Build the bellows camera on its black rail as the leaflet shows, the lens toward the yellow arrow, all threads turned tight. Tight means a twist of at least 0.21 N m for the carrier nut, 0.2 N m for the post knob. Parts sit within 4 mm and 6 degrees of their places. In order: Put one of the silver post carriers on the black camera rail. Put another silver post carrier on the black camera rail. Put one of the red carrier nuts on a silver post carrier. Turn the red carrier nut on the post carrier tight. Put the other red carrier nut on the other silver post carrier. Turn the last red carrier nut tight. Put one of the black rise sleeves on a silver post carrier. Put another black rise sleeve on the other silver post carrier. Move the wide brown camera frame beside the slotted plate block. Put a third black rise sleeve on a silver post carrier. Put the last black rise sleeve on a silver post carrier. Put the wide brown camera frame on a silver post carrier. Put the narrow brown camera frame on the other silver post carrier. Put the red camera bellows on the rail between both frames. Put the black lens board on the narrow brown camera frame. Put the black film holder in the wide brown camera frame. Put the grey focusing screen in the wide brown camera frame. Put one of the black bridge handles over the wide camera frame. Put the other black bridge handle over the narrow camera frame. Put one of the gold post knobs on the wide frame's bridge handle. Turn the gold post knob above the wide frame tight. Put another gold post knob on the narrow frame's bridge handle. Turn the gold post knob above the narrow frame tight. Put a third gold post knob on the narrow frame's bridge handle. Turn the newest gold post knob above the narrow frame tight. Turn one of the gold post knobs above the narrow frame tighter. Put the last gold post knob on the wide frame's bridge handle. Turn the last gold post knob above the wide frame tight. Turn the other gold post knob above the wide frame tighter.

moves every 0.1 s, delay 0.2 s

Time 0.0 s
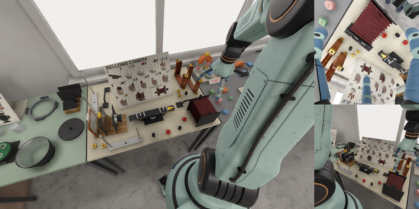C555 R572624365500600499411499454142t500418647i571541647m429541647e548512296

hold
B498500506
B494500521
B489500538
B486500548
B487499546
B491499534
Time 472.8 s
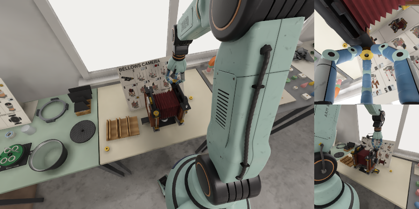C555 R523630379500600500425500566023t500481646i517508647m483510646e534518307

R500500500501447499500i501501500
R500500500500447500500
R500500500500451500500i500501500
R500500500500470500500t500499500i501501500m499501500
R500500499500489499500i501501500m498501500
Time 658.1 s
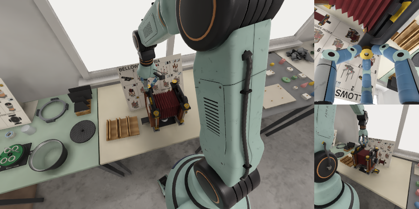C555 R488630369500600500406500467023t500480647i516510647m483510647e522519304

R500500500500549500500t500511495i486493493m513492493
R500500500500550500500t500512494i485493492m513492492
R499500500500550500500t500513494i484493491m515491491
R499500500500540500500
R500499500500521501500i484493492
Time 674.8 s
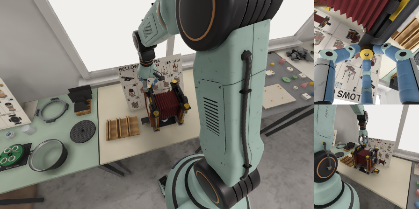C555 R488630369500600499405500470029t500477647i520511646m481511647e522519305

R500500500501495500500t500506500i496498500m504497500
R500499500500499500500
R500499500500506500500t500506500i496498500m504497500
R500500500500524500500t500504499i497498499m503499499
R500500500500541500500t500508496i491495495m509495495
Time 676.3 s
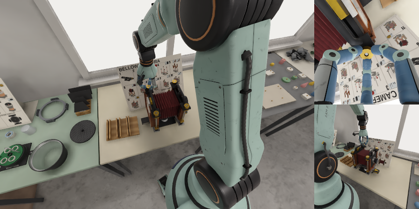C555 R488631369500600500432500573020t500482647i516509646m485509646e522519305

hold
R500499500
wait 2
R500499500500505500500t500506497i493497497m506495497
Rt500501500i499500500m501499500
R500499500500483500500t500498500i501501500m498501500
R500499499500460500500t500496500i503502500m497502500
R500499499500449499500
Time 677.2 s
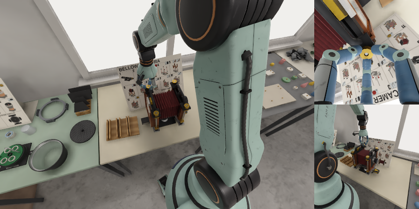C555 R488630369500600500435500576021t500481647i516509646m485510647e522519305

R500500500500447499500m498501500
R500501500500448500500
R500500500500451500500
R500500500500469500500m499500500
R500500500
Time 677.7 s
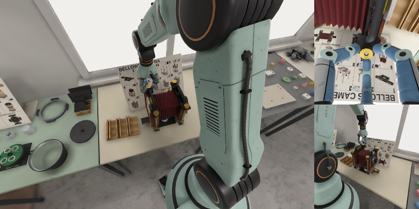C555 R488630369500600500400500497029t500477647i519511646m481511647e522519304

hold
hold
R500500500501497500500t500506500i496498500m504497500
R500501500501495500500
R500500500500498500500t500506500i496498500m505498500
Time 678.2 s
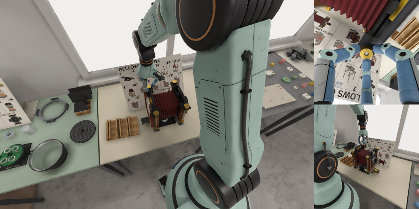C555 R488630369500600500405500470029t500478647i519511646m481511647e522519304

R500500500499506500500t500500499i496498500m501500500
R500500500500524500500t500505498i496498499m505497498
R500500500500541500500t500510495i490494494m511493494
R499500500500548500500t500514494i485492491m515490491
R499500500500550500500t500514493i483493490m517489490
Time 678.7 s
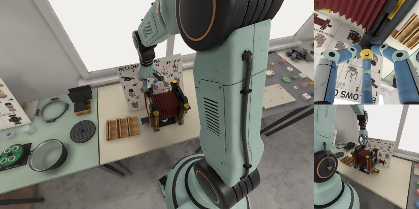C555 R488630369500600500402500482022t500481647i517509647m484510647e522519304

R500500500500550501500m516489491
R500499500500547501500i483494492
R500499501500529500500t500513494
R500499501500510500500i483494491
hold
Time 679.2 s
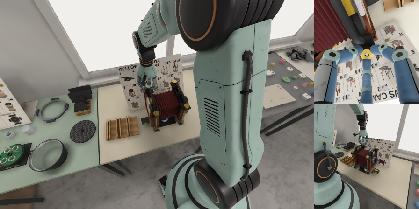C555 R488630369500600500426500567019t500483646i516507646m485510646e522519304

hold
R500500500500504500500t500508497i489497495m510493495
Rt500501499i498499499m502499499
R500499500500483500500t500498500i502501500m499501500
R500500500500460500500t500496500i503502500m497502500
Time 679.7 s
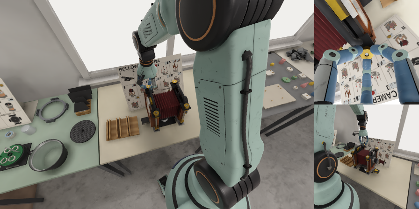C555 R488630369500600500435500576020t500483647i516508646m484510647e522519304

R500500500500450500500i503502500m497502500
R500500500500447500500i502501500
R500500500500447500500t500499500
R500500500500451499500t500499500i501501500
R500500500500470499500t500499500
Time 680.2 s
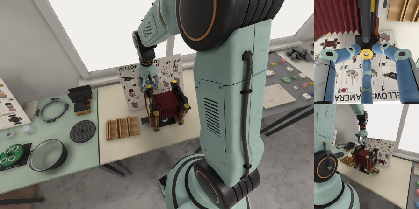C555 R488630369500600500400500507028t500478647i519510646m481512647e522519304

R500500500500489500500
Ri500501500
R500500500
hold
hold
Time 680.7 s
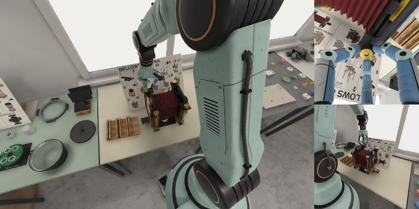C555 R488630369500600500405500470030t500477647i520511646m480512647e522519304

hold
R500501500
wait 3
R500500500500497500500t500505500i496498500m505497500
R500500500500495500500
R500500500500498500500t500505500i496498500m505497500
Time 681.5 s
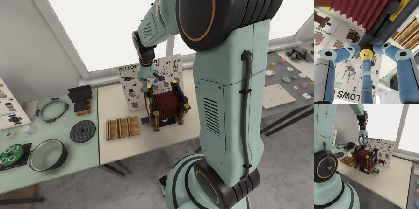C555 R488631369500600500404500470030t500477647i520511646m480512647e522519305

R500500500500506500500t500500499i496498500m501499499
R500500500500524500500t500502499i499500499m503498498
R500500500500541500500t500507497i493496496m509494495
R500500500500548500500t500512495i488494493m514491493
R499500500500549500500t500515494i483492491m517489491
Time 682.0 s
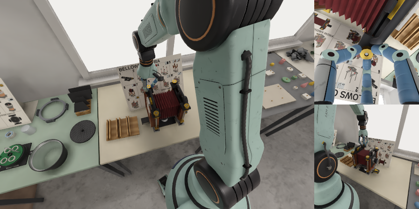C555 R488631369500600500402500482023t500480647i516509647m484510647e522519305

R499499500500550501500
R500499500500547501500t500513494
R500499500500529500500i484494492
R500499500500510500500m516488491
Rt500511495i486495493m513489492
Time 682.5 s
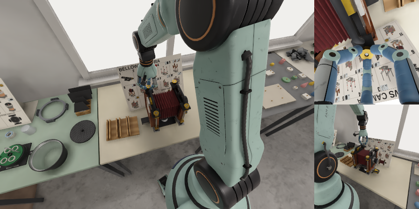C555 R488631369500600500426500567019t500483646i516507646m485510647e521519304

Rt500509496i488497495m511491494
hold
hold
Rm511490494
hold
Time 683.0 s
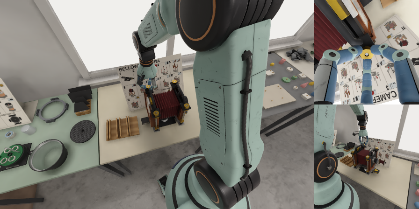C555 R488631369500600500432500573020t500483646i516508646m485510647e522519304

hold
R500499500500505500500t500506498i492498497m507494497
Rt500501500i499499500m501499500
R500499500500483500500t500498500i502501500m499501500
R500499500500460500500t500497499i503502499m497502499
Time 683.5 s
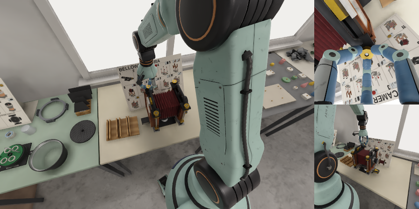C555 R488630369500600500435500576021t500482647i516509647m484510647e522519304

R500500500500449500500t500497499i503502499m497502499
R500500500500447500500i502501500
R500500500500447499500t500498500m498501500
R500500500500451499500i500501501m499500500
R500501500500469500500
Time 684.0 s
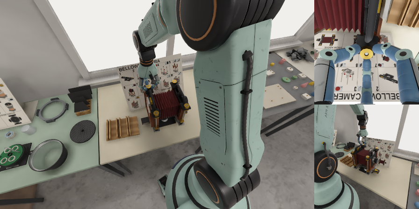C555 R488630369500600500400500507029t500478646i519510646m481512647e522519304

Ri500501500
R500500500
R500500500500500500500
hold
R500500500
Rt500502500i499499500m502498500
